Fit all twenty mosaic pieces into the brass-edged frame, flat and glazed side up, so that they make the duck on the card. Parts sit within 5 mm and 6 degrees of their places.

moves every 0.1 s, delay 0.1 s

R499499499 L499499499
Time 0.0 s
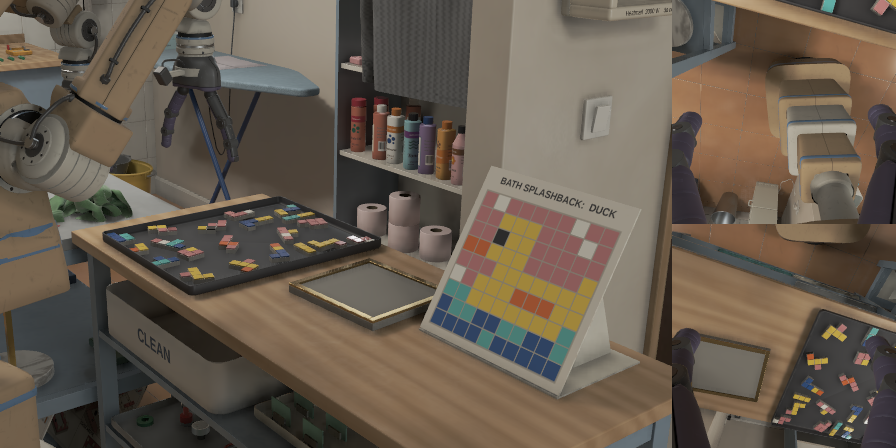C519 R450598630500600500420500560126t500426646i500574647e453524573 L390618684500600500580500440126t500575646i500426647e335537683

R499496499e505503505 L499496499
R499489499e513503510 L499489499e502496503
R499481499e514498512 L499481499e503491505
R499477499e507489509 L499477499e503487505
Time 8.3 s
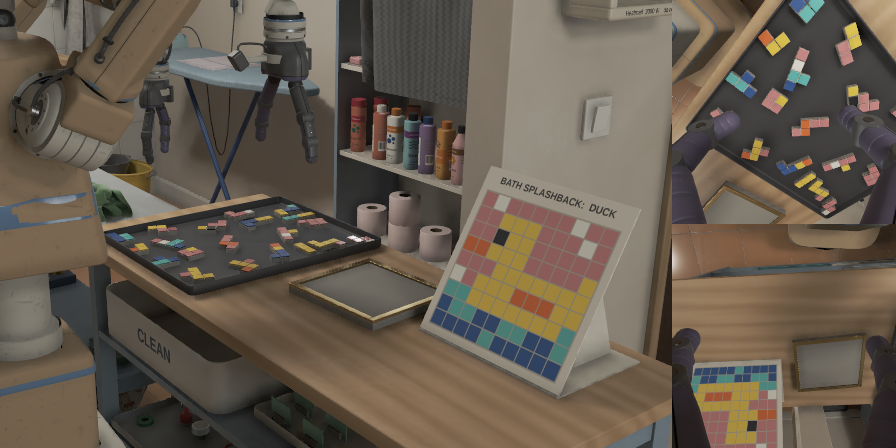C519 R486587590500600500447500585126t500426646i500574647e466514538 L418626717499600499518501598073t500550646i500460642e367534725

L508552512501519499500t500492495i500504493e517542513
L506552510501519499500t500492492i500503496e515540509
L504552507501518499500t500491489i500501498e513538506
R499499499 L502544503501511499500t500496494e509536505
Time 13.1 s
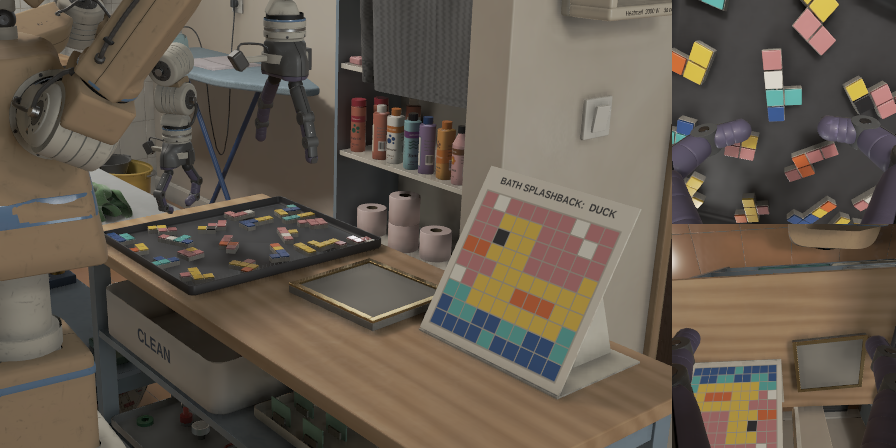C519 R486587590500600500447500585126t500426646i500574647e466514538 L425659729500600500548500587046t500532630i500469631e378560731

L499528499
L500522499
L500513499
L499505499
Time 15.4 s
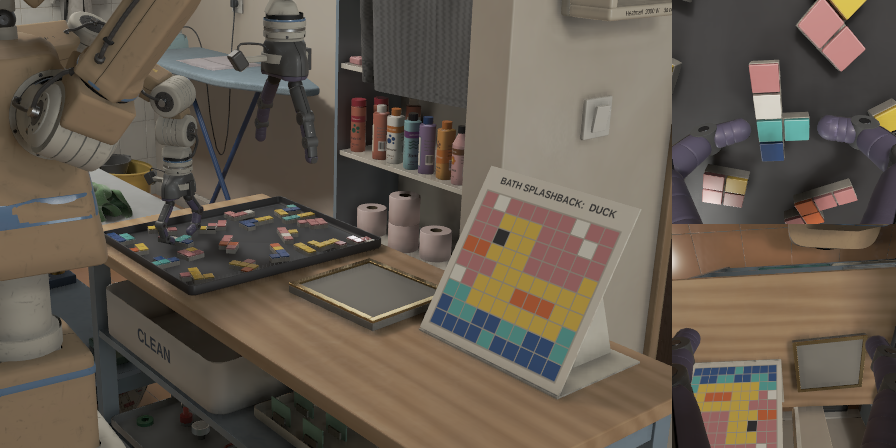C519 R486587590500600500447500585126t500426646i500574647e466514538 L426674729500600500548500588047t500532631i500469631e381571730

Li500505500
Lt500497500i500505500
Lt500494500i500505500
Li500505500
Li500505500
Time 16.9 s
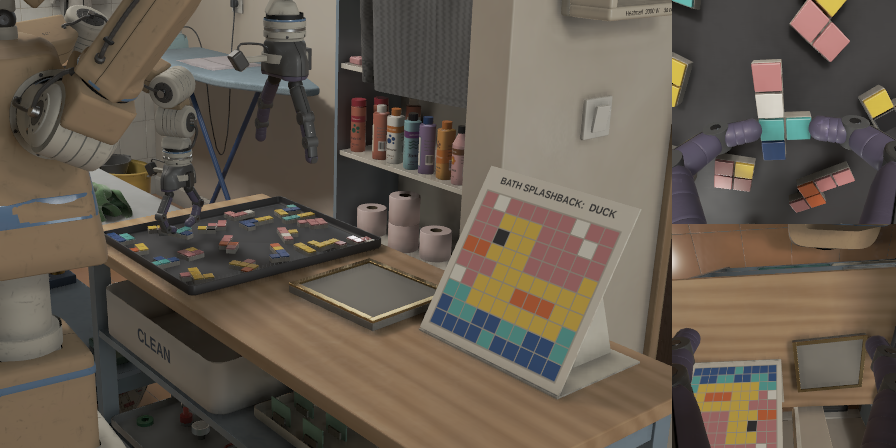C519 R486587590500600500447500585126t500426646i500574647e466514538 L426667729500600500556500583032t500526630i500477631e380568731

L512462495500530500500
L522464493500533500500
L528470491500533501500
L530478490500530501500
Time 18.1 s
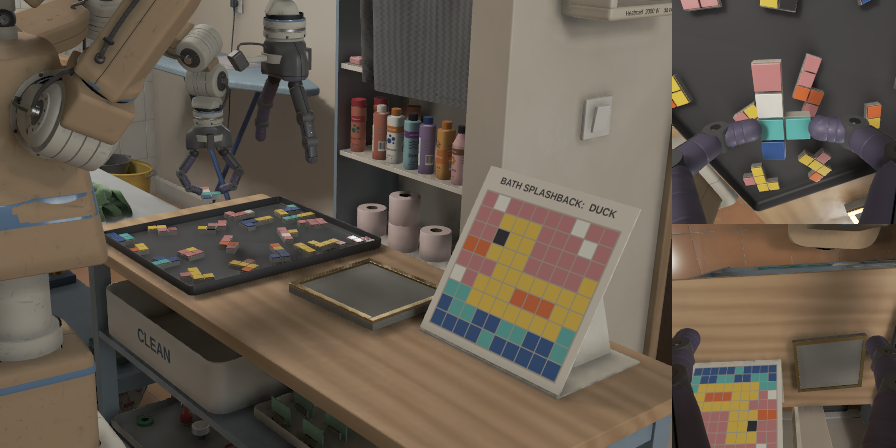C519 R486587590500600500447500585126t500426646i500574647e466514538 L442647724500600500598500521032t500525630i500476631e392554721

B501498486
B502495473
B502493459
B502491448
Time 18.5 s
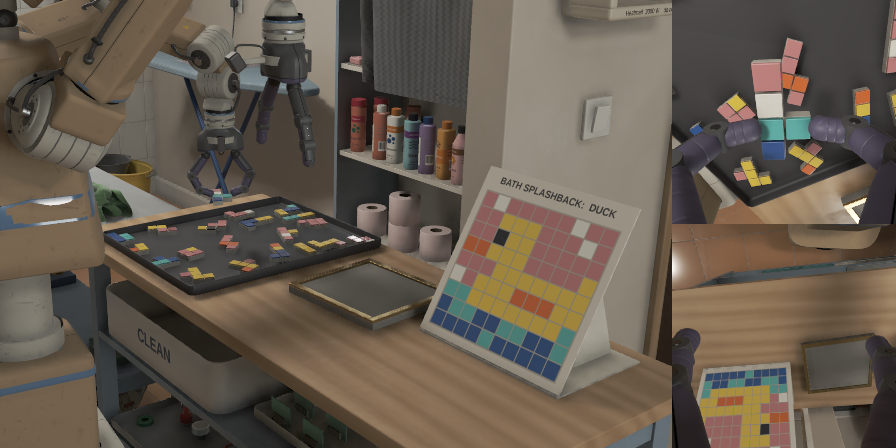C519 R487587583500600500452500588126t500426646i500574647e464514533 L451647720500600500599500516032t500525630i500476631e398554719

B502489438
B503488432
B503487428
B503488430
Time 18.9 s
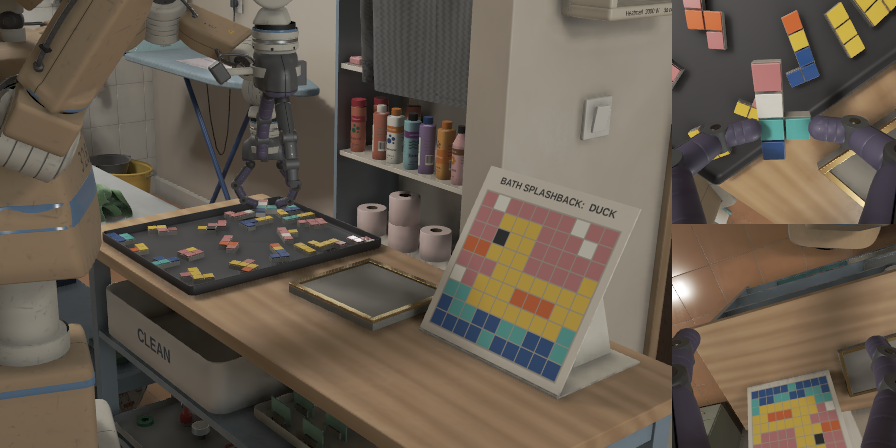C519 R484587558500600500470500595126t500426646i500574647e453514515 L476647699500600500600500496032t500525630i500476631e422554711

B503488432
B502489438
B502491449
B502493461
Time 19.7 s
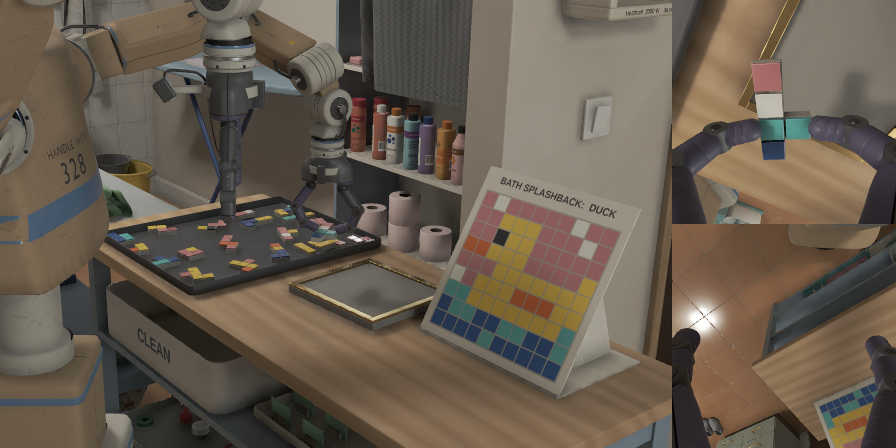C519 R473587527500600500496500600126t500426646i500574647e429514492 L502647666500600501595500470032t500525630i500476631e456554688

hold
hold
hold
L500509504500510500500e503511499
L501520507500521500500e505518498
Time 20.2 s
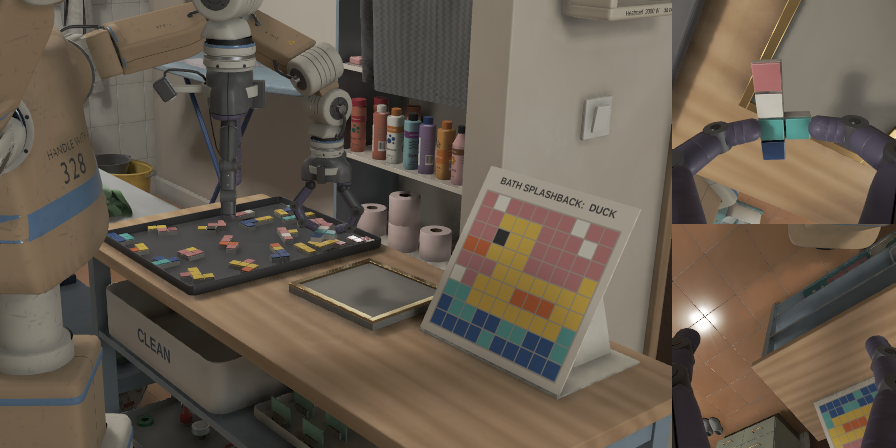C519 R473587528500600500496500600126t500426646i500574647e430514492 L502647666500600500595500470032t500525630i500476631e456554688

L501527508500527501500e506522496
L501530506500529501500e506522495
L500526503500525500500e505520496
L499519501501519499500e503517496
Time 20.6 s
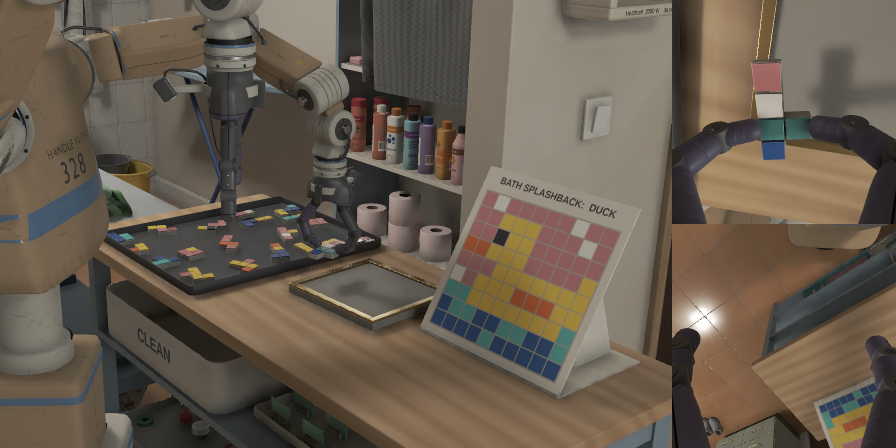C519 R473587528500600500496500600126t500426646i500574647e430514492 L503659669499600500578501437032t500525630i500476631e458563687

L498513500500510499500e503514496
Re503500502 L498509500500503500500e502510496
L499503501
hold
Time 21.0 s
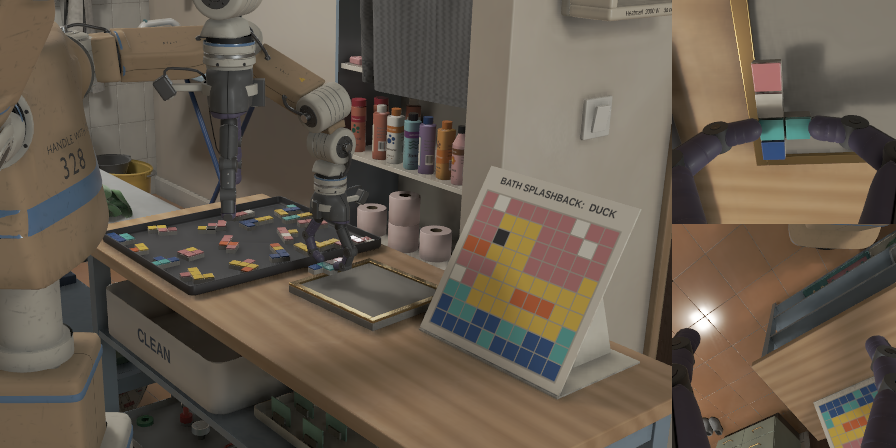C519 R473587528500600500496500600126t500426646i500574647e430514492 L503665669499600501565501424032t500525630i500476631e459568686

hold
hold
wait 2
L499500499
L500502498500499499500
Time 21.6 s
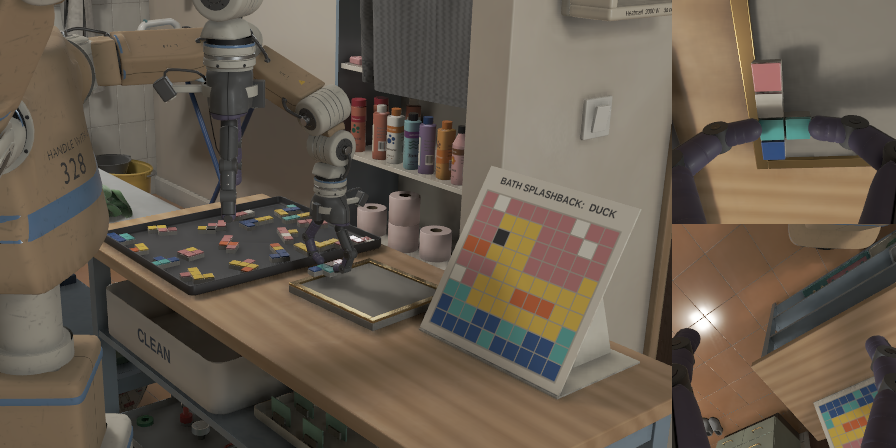C519 R473587528500600500496500600126t500426646i500574647e430514492 L503666669499600501565501424032t500525630i500476631e459568687

L500505499
L499507500
L498506501
L497503501
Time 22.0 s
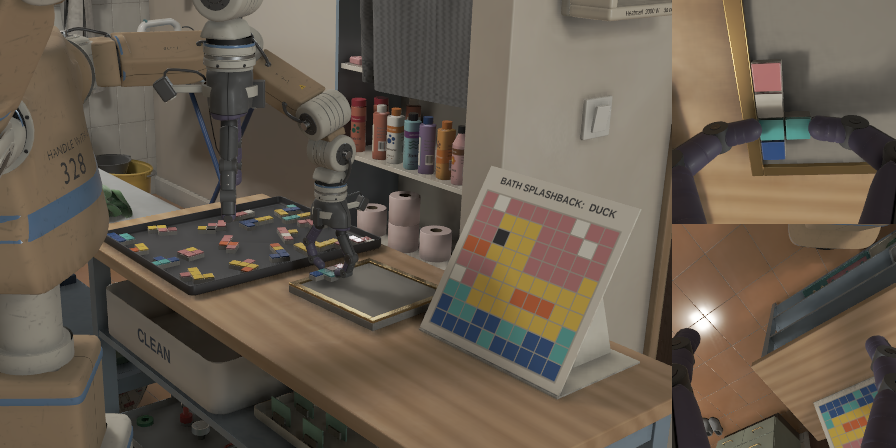C519 R473587528500600500496500600126t500426646i500574647e430514492 L503669669500600501566501425032t500525630i500476631e459570686

hold
hold
hold
L499499500t500497498i500505498
Lt500499500i500501500
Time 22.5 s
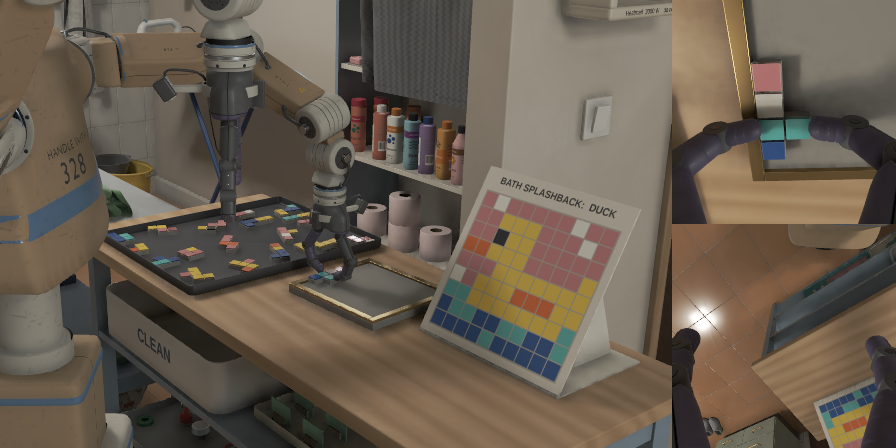C519 R473587528500600500496500600126t500426646i500574647e430514492 L503670669500600501566501425032t500526630i500476631e459571686

Lt500502500i500498500
Lt500505500i500495500
Lt500507500i500492500
Lt500505500
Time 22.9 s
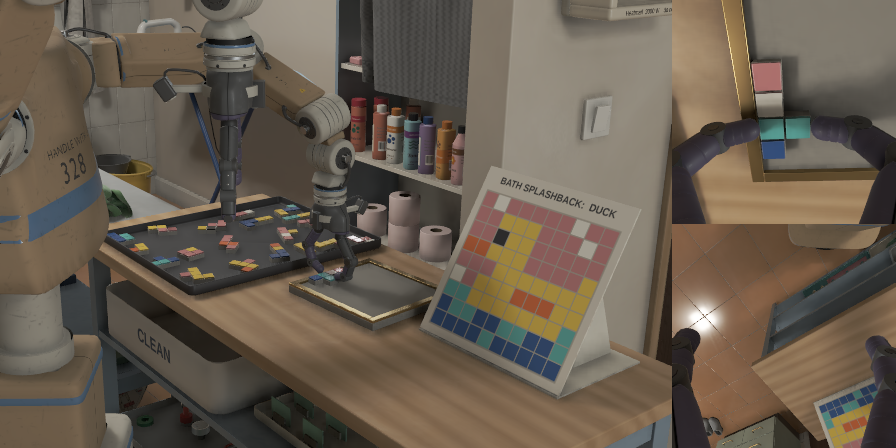C519 R473587528500600500496500600126t500426646i500574647e430514492 L503670669500600501566501425038t500529630i500474631e459571686

L498492500
L498484501
L493474505500497500500
L487467512499494500500
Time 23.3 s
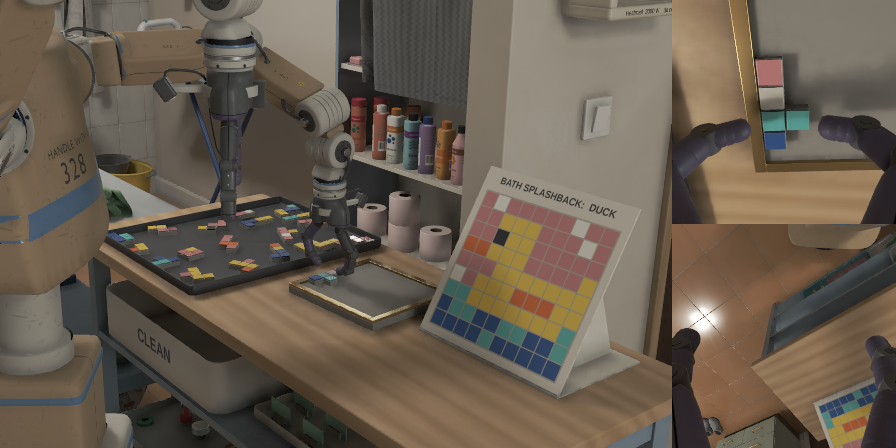C519 R473587528500600500496500600126t500426646i500574647e430514492 L503665670500600501567501425047t500532630i500469631e459569687

L474474525499489500500
L462486538500485501500
L456494544500484501500
L456499545500484501500
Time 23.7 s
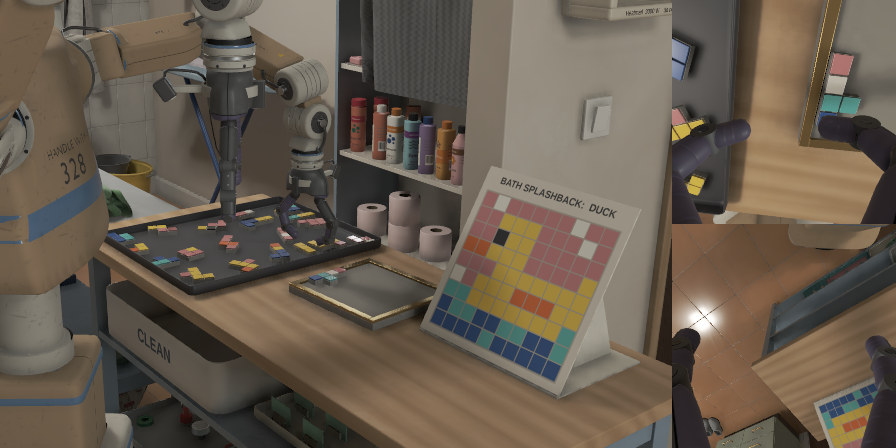C519 R473587528500600500496500600126t500426646i500574647e430514492 L491656682500600500579500438047t500532630i500468631e450562703

L455499545500483501500
L455499545500483501500
L455499545500483500500
L456500544500483500500
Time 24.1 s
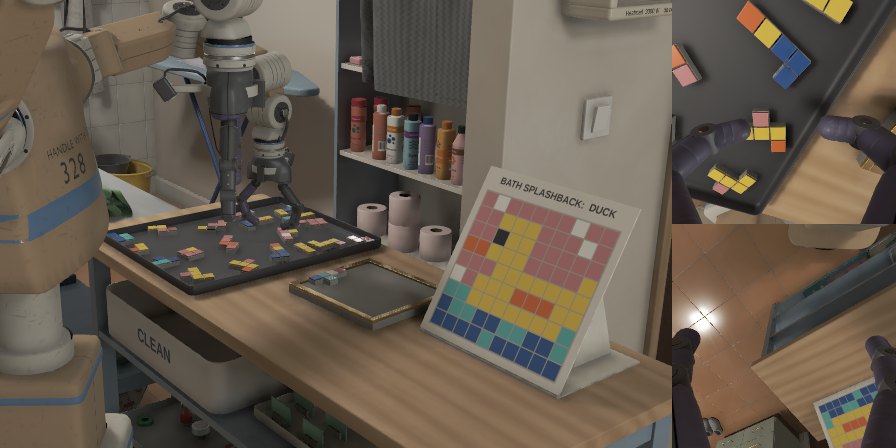C519 R473587528500600500496500600126t500426646i500574647e430514492 L472657703500600500592500460047t500532630i500468631e431563722

L458507541500483501500
L463516536500485501500
L475525523501489501500
L489530510501493500500
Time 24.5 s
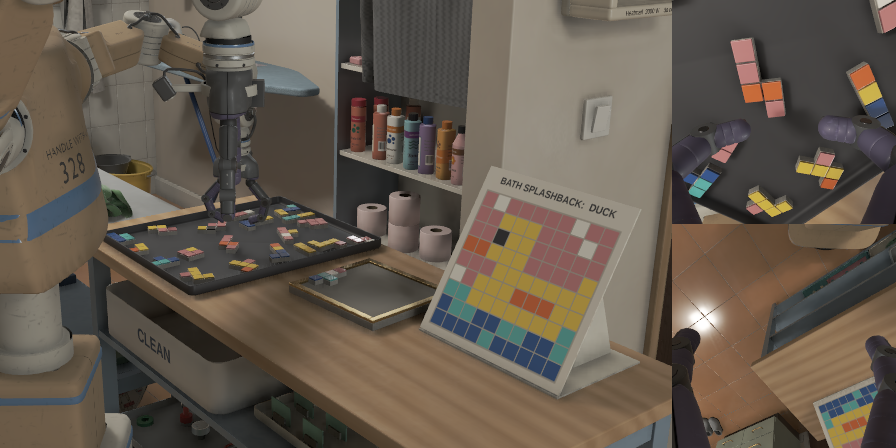C519 R473587528500600500496500600126t500426646i500574647e430514493 L455662720500600499599500483047t500532630i500468631e410569732

L497524502
L499514499
L499506499
hold
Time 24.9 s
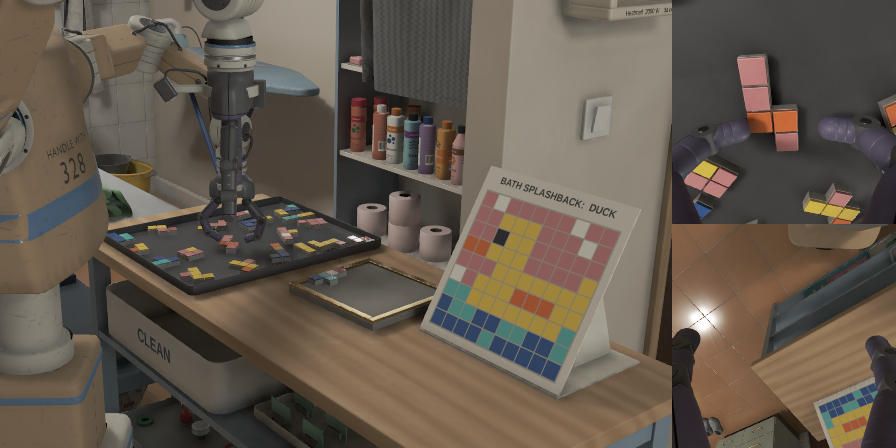C519 R474587528500600500496500600126t500426646i500574647e430514493 L454672721500600500599500487047t500532630i500468631e410572732

hold
L499498499
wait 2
L500498498
hold
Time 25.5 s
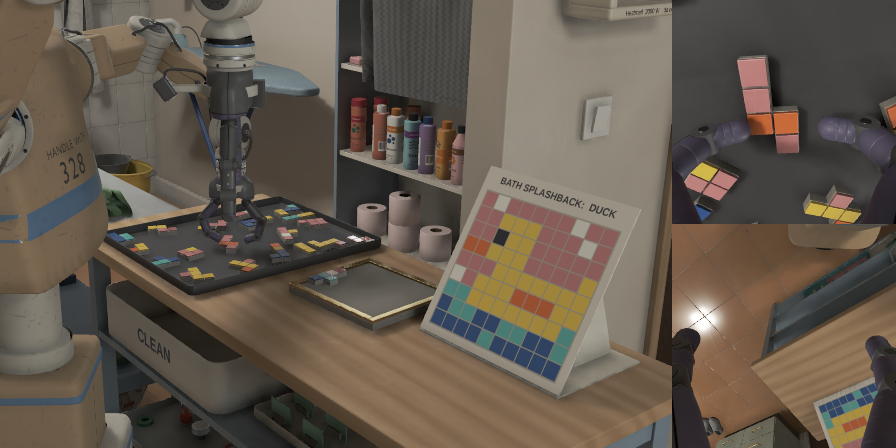C519 R473587528500600500496500600126t500426646i500574647e430514493 L454672721500600500599500487047t500532630i500468631e410572732

hold
hold
L495498501500499500500
L491498502500498500500
L493498502
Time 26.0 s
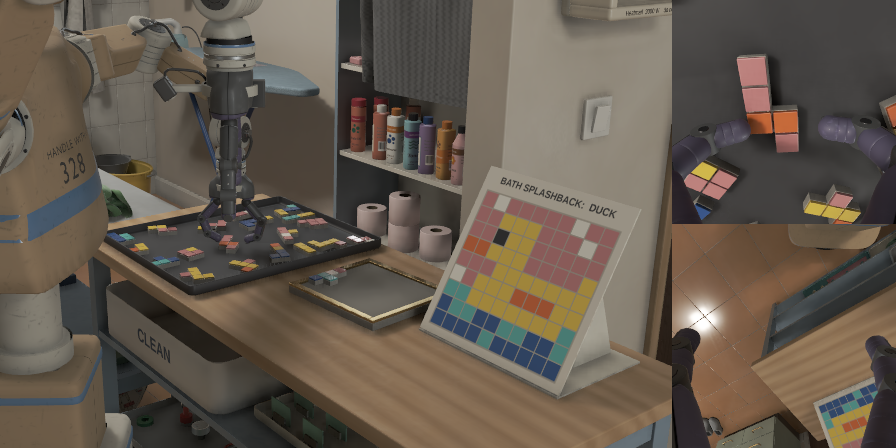C519 R473587528500600500496500600126t500426646i500574647e430514493 L453672721500600500599500488047t500532630i500468631e409572733

L497498500
hold
hold
L499502499t500496500i500504500
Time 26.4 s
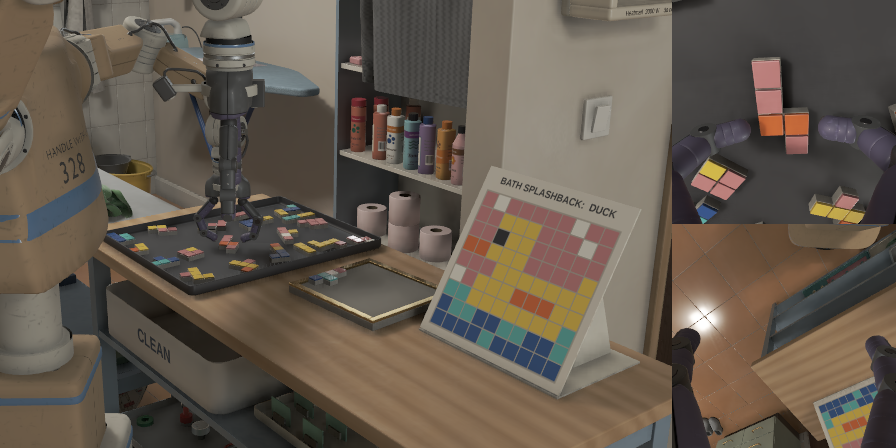C519 R473587528500600500496500600126t500426646i500574647e430514493 L452672722500600500599500489047t500532630i500468631e408573733

L499505500
L499503500i500505500
Lt500494500i500505500
Li500505500
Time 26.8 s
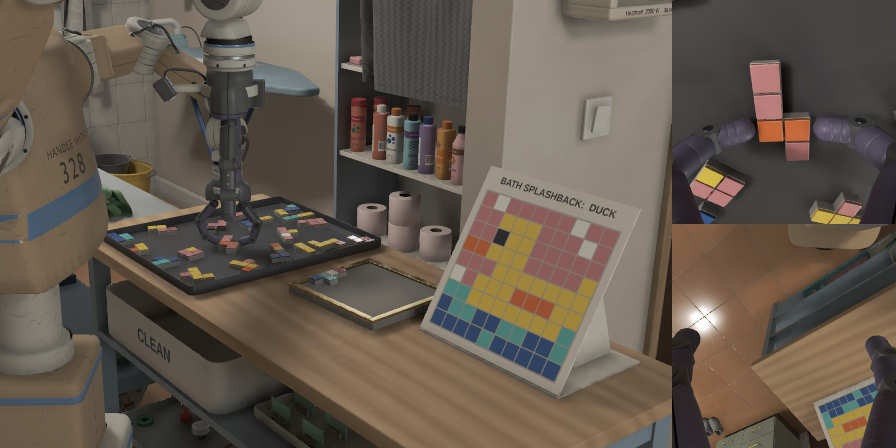C519 R473587528500600500496500600126t500426646i500574647e430514493 L452674722500600500599500489040t500529630i500472631e408573733

Li500505500
Lt500501499i500502499
Lt500499498i500505497
Li500506497
Lt500497499
Lt500496499i500505499
Li500506498
L499494499t500495499i500508498
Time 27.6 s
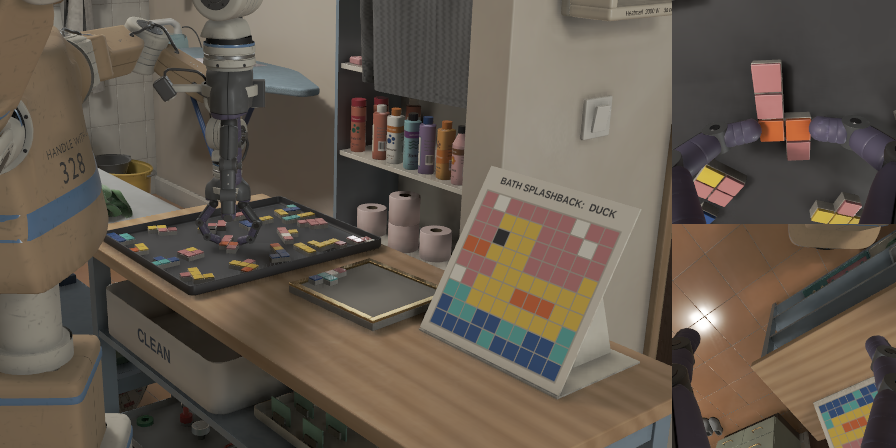C519 R473587528500600500496500600126t500426646i500574647e430514493 L452674722500600500599500489033t500526630i500476630e408573733

L499488499t500494498i500509497
L500480499500497500500
L501473497500492500500
L509470492500480500500
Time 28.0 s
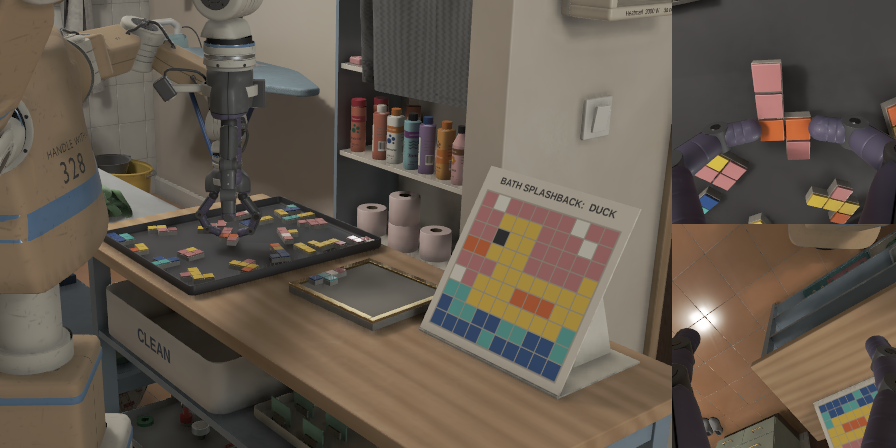C519 R473587528500600500496500600126t500426646i500574647e430514493 L452667722500600500600500493032t500526630i500476631e406572733

L517472486500468501500
L526482480500463501500
L532493477500462501500
L533498475500462501500
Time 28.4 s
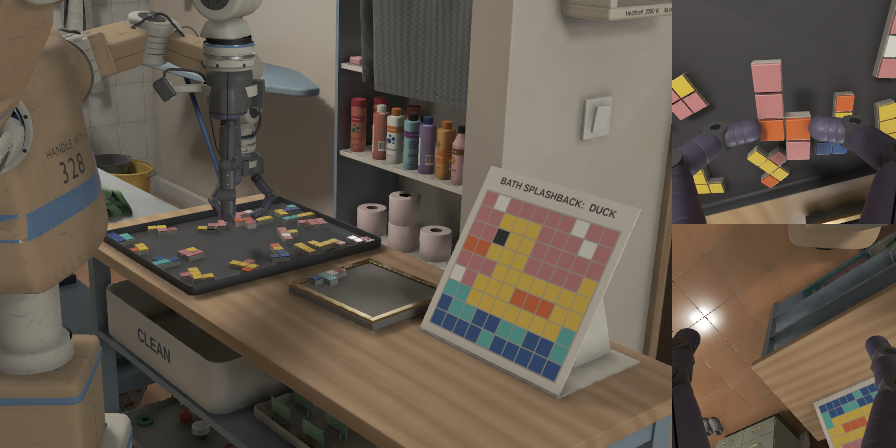C519 R473587528500600500496500600126t500426646i500574647e430514493 L461658716500600500592500539032t500526630i500476631e412569732

L533498475500462500500
L532498475500462499500
L532498475500461499500e534498479
L532498475500462500500e535497475
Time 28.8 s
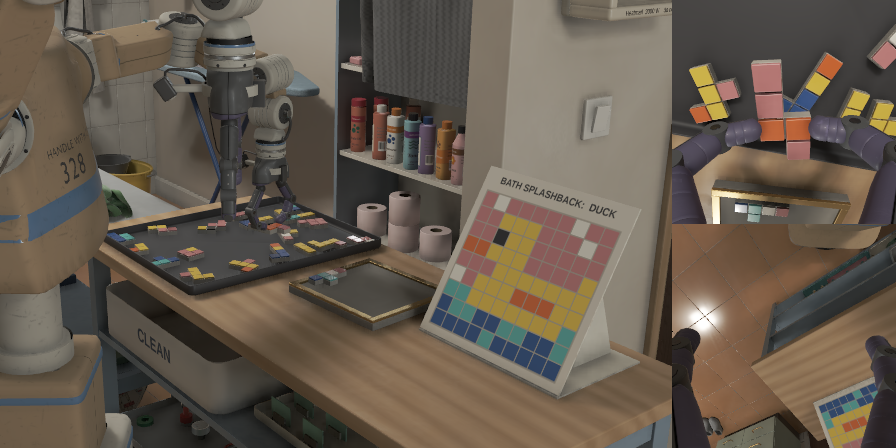C519 R473587528500600500496500600126t500426646i500574647e430514493 L476658705500600500554500584032t500526630i500476631e429568724

L533498475500462500500e534501473
L533498475500462500500e533501471
L533498475501461499500e531499466
L533498476501462499500e529503464
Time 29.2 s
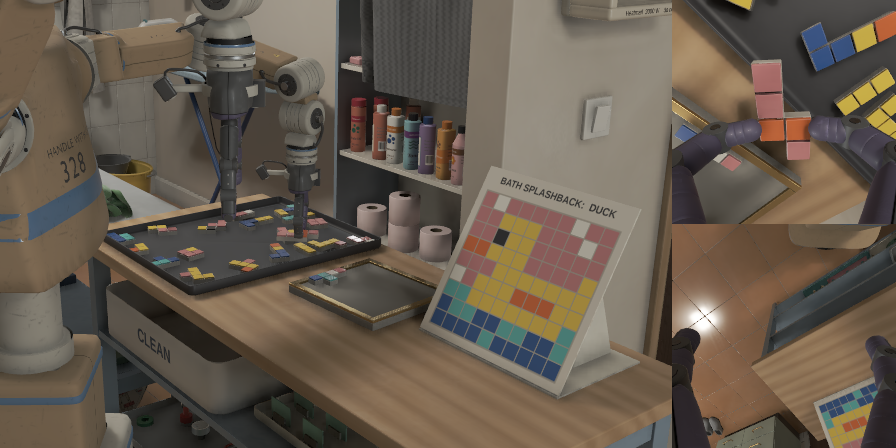C519 R473587528500600500496500600126t500426646i500574647e430514492 L491658694499600499499501600032t500526630i500476631e443568712

L532499476500462499500e527508462
Re502501502 L533500476500461499500e527510456
L530504477500465500500e525509450
L522510482500478500500
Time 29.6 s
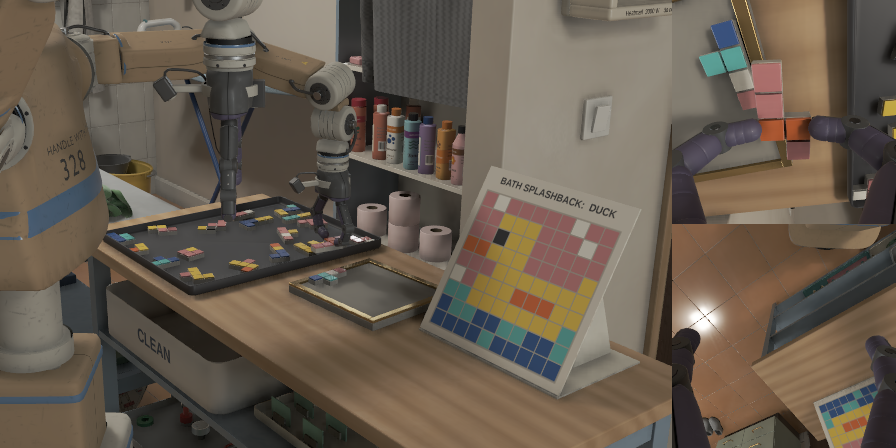C519 R473587528500600500496500600126t500426646i500574647e430514492 L506660683499600499444500583032t500526630i500476631e455570695

L514512490501492499500
L506513496
L501509499
L498504500500500499500
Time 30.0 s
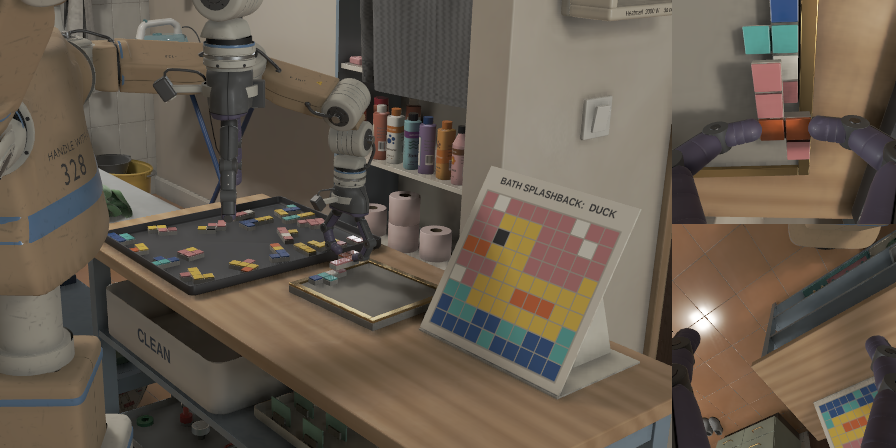C519 R473587528500600500496500600126t500426646i500574647e429515492 L512665679499600500433499574032t500526630i500476631e461576680

L497500500500500499500
hold
hold
hold
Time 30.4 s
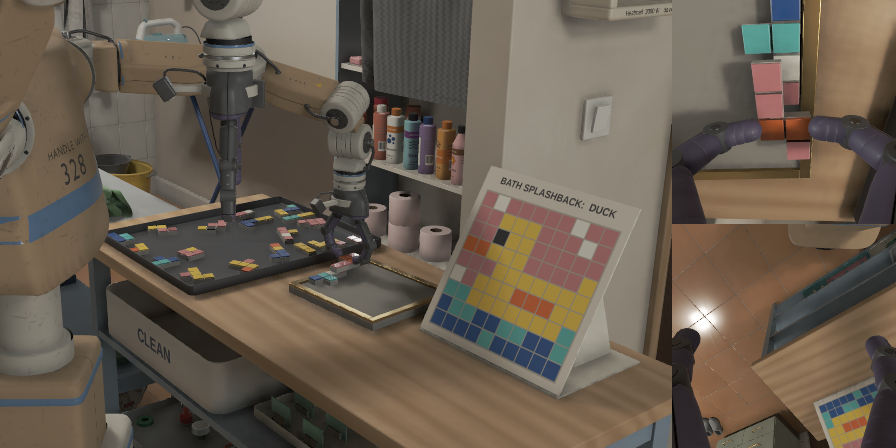C519 R473587528500600500496500600126t500426646i500574647e429515492 L512666679500600500433500574032t500526630i500476631e461576681

hold
L496499500
L495499500
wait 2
L501500497
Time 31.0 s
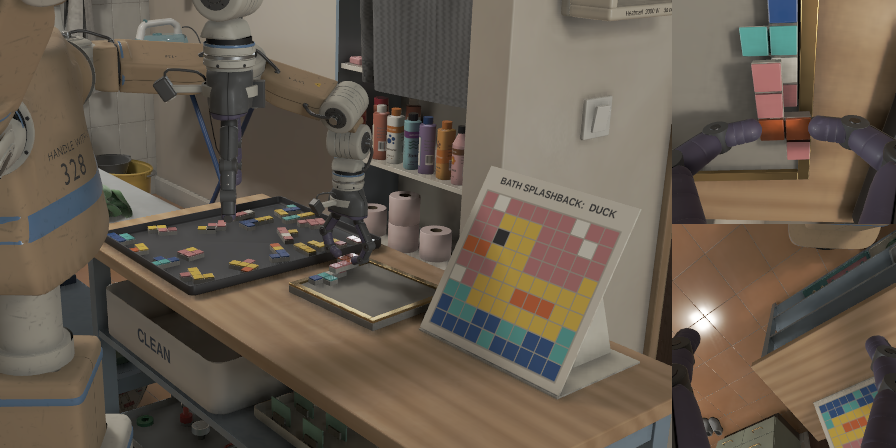C519 R473587528500600500496500600126t500426646i500574647e430515492 L512666679500600500433500574032t500526630i500476631e460576682

L503502494500500499500
L502500495
hold
hold
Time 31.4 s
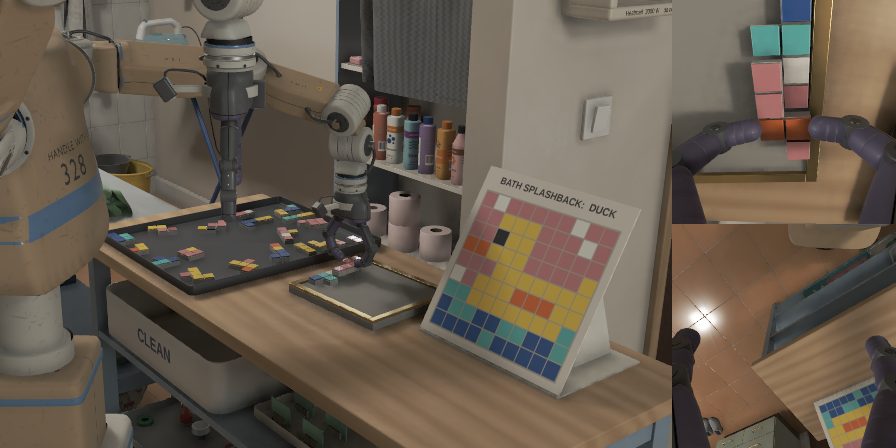C519 R473587528500600500496500600126t500426646i500574647e430515493 L513667678500600500433500574032t500526630i500476631e461578679

L497499500
hold
L497503500501500500500
L497507500
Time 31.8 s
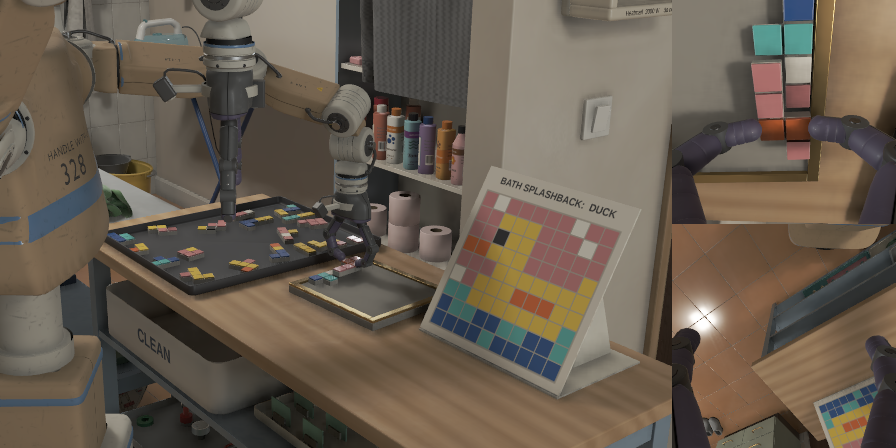C519 R473587528500600500496500600126t500426646i500574647e430515493 L513667678500600500433500574032t500526630i500476631e461578678

L496506499
L496503499
L496500500
hold
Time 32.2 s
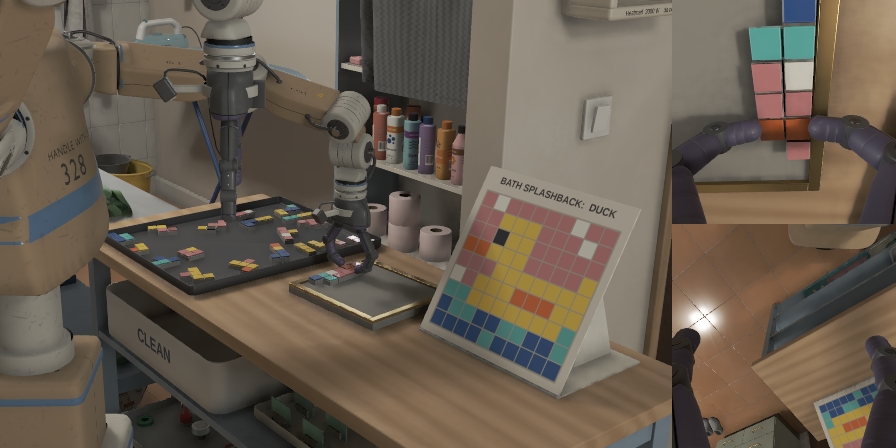C519 R473587528500600500496500600126t500426646i500574647e430515493 L513670678500600501433500574032t500526630i500476631e461580677

hold
hold
Lt500497499i500504499
L497499500t500501500i500501500
Lt500502500i500498500
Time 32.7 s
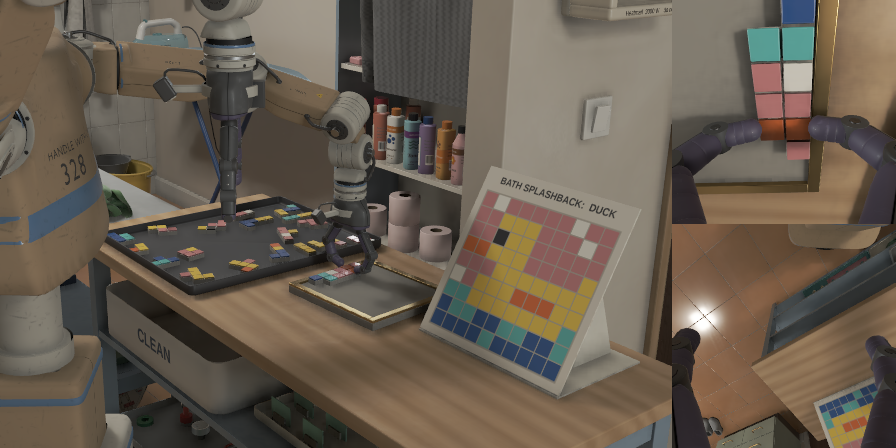C519 R473587528500600500496500600126t500426646i500574647e430515493 L513670678500600501433500574032t500525630i500476631e461580678

Lt500505500i500495500
Lt500504500
Lt500502500
hold
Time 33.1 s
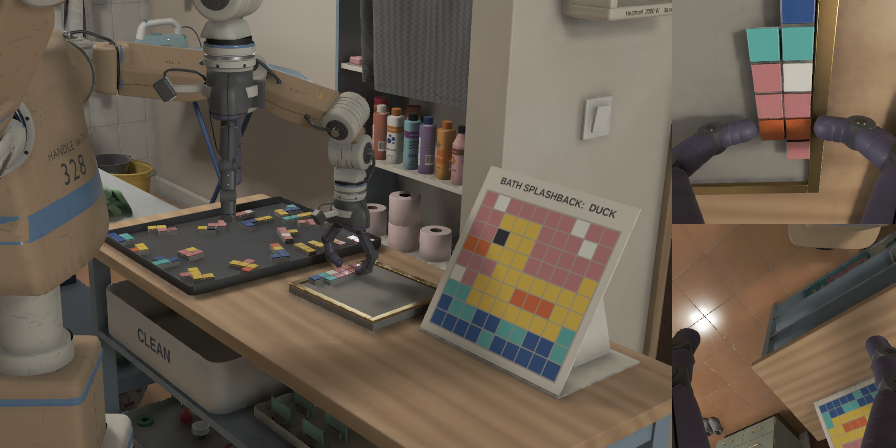C519 R473587528500600500496500600126t500426646i500574647e430515492 L513670678500600501433500574041t500530630i500472631e461580678

hold
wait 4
L497495500
L497489500
L497479500
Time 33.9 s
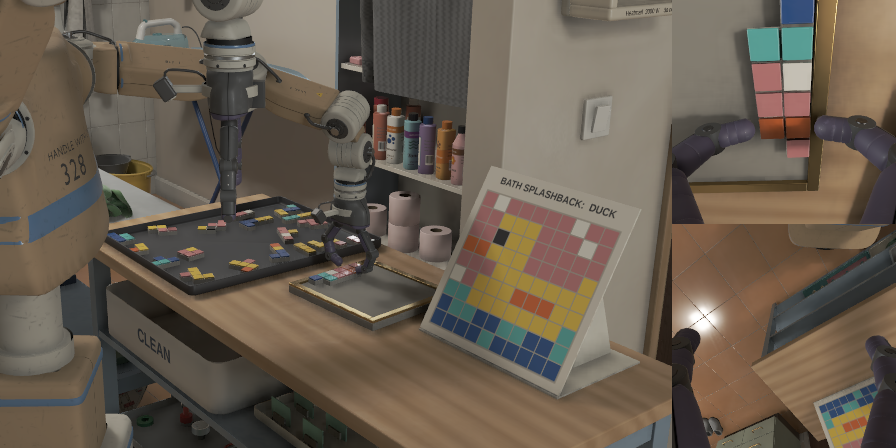C519 R473587528500600500496500600126t500426646i500574647e430515493 L513669678500600501433500574042t500530630i500471631e461579678

L496467502500501500500
L490461511500503500500
L480463525500504501500e488471534
L473471537499505501500e480472543
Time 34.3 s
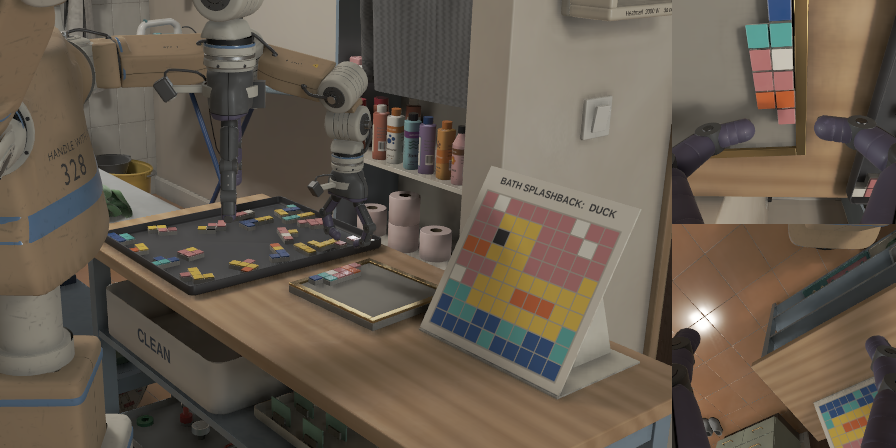C519 R473587528500600500496500600126t500426646i500574647e430515492 L511655681501600501435500576042t500530630i500471631e460571685

L468484545499505501500
L466492549499505501500
L467493548500505501500
L469494546500505501500
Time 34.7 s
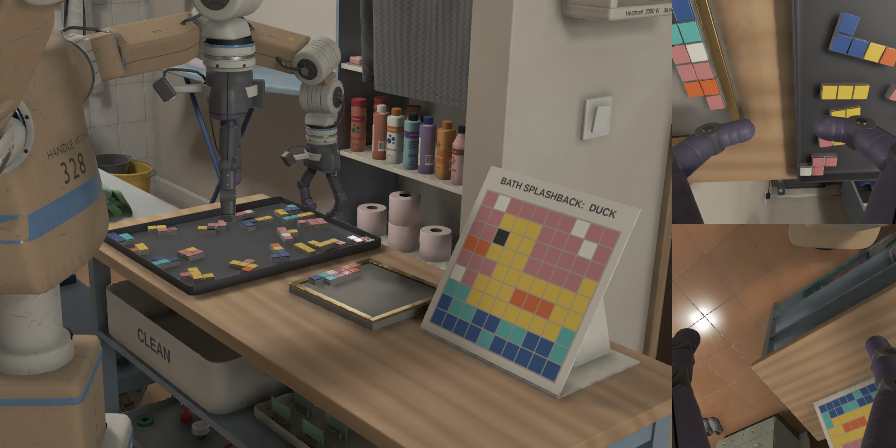C519 R473587528500600500496500600126t500426646i500574647e430514492 L497649701501600500442500581042t500530630i500471631e448562706

L472494539500504501500
L479495528
L490497512500501500500
hold
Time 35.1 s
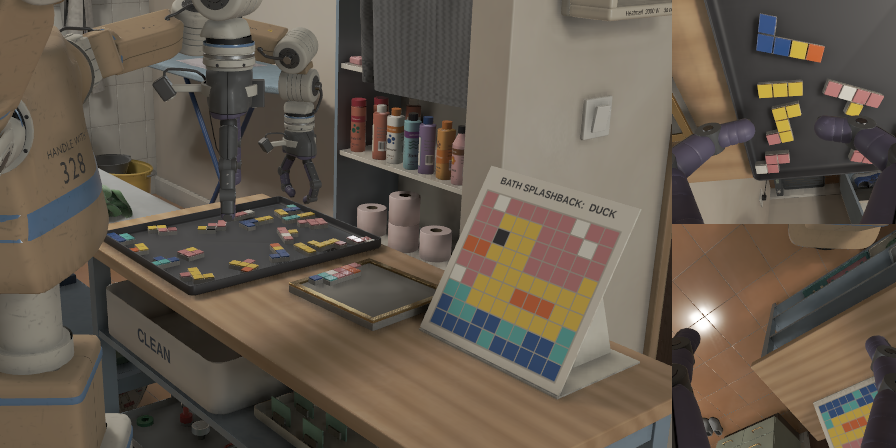C519 R473587528500600500496500600126t500426646i500574647e430514492 L488647717500600500446500584042t500530630i500471631e437561717

hold
hold
hold
hold
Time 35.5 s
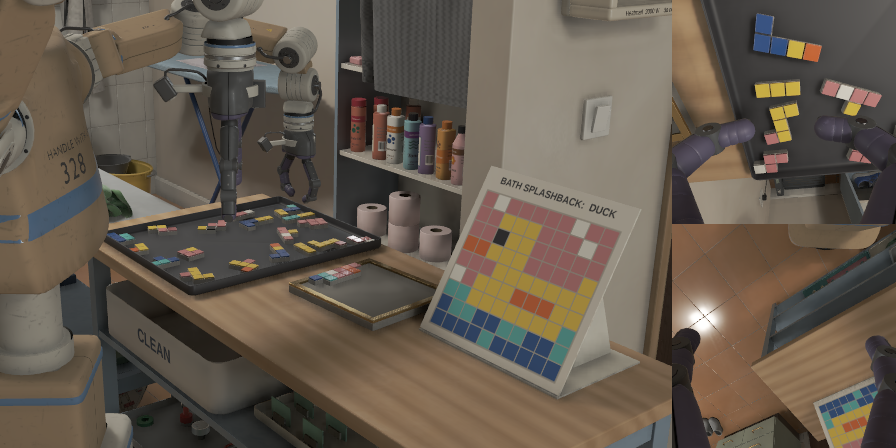C519 R473587528500600500496500600126t500426646i500574647e430514492 L488647717500600499446500584042t500530630i500471631e436561718

L501498498
hold
hold
hold
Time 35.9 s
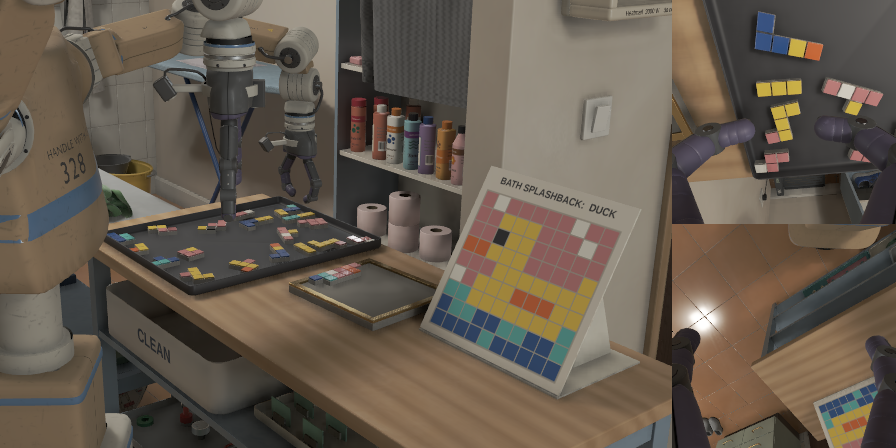C519 R473587528500600500496500600126t500426646i500574647e430514492 L488647716500600500446500584042t500530630i500471631e437561717

hold
B499502498
B495508494
B489516490
B483525485
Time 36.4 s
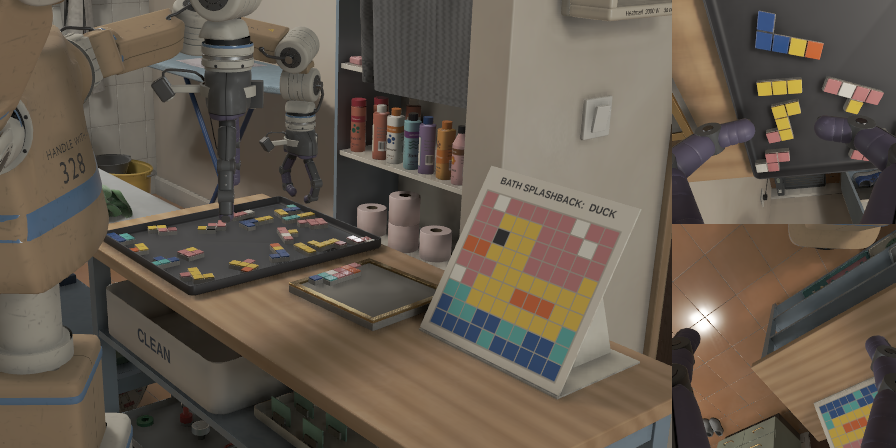C519 R472587528500600500497500600126t500426646i500574647e428514494 L489647717500600500447500585042t500530630i500471631e437561718

B479533480
L497500502500500500500 B476538476
B473543473
B472545472
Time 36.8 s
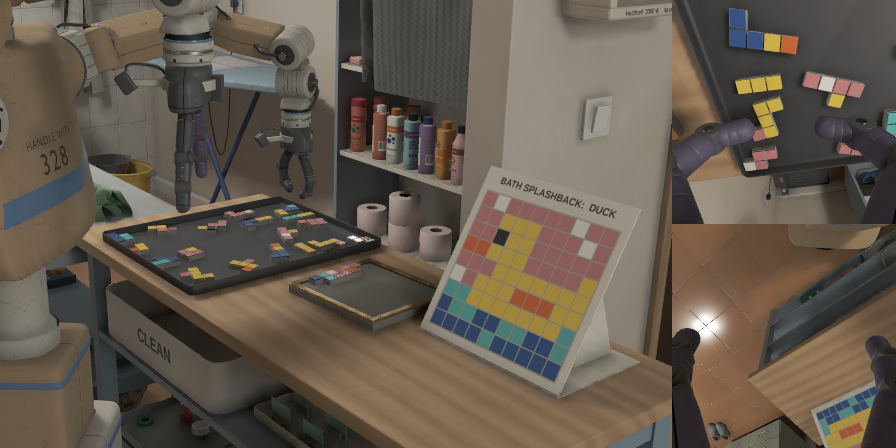C519 R458587537500600500503500600126t500426646i500574647e413514505 L486647724500600500452500588042t500530630i500471631e435561729

B471545472
B471545472
B473542474
B476537477
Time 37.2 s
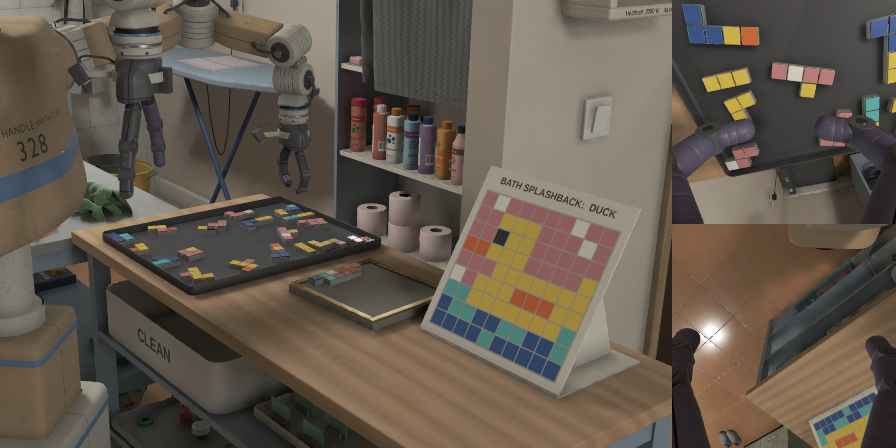C519 R441587551500600500511500599126t500426646i500574647e392514522 L484647735500600500459500591042t500530630i500471631e434561743

B480531481
B485523486
B491513492
hold
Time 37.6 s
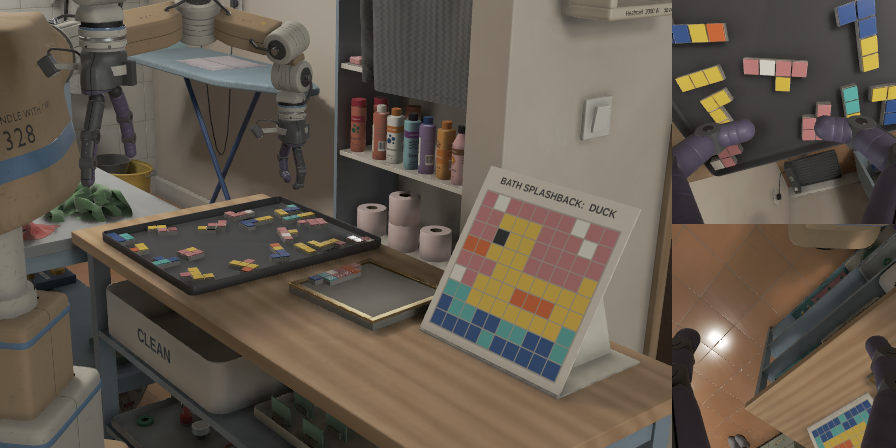C519 R429587562500600500517500599126t500426646i500574647e379515535 L483647743500600500465500594042t500530630i500471631e434561753

hold
hold
hold
L498499504t500497500i500502500
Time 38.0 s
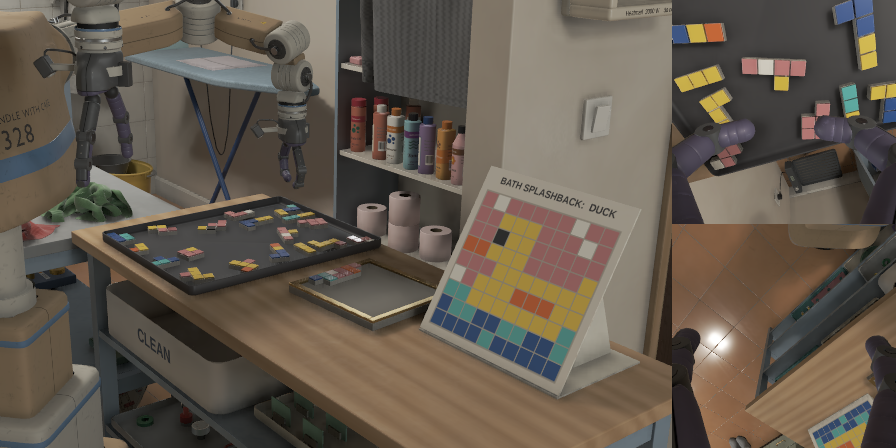C519 R428587562500600500518500598126t500426646i500574647e378515537 L483647742500600500465500594042t500530630i500471631e434561754

R498499500 L500498517500499500500t500496499i500502499
L501498533500498500500t500495499i500506498
L501500545500497500500t500499500i500501500
L499502551500496500500t500499500i500504499
